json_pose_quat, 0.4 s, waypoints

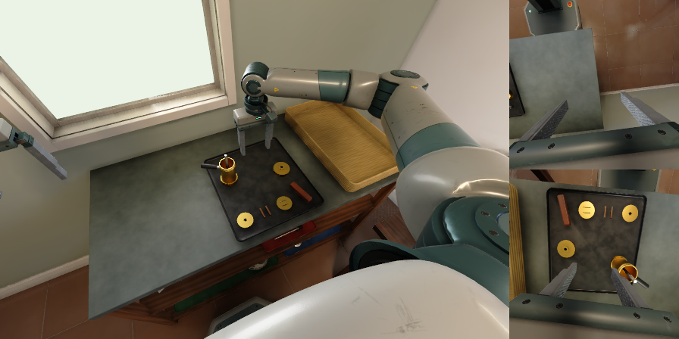R 611 -273 168, 0 1 -100, 8 100 1, 84. L 640 334 289, 0 0 -100, 0 100 0, 128. Base. Head -26 52. Camera 125 -35 729, 56 -27 -79, -44 -90 0
{"right": {"position": [0.611, -0.273, 0.168], "rotation": [0.001, 0.042, 0.999, 0.003], "gripper": 0.084}, "left": {"position": [0.640, 0.334, 0.289], "rotation": [0.001, 0.000, -1.000, -0.001], "gripper": 0.128}, "base": [0.000, 0.000, 0.000], "head": [-0.450, 0.899]}

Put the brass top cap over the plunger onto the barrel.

{"right": {"position": [0.589, -0.367, 0.100], "rotation": [-0.001, 0.298, 0.955, 0.001]}, "left": {"rotation": [0.002, 0.000, -1.000, -0.001]}}
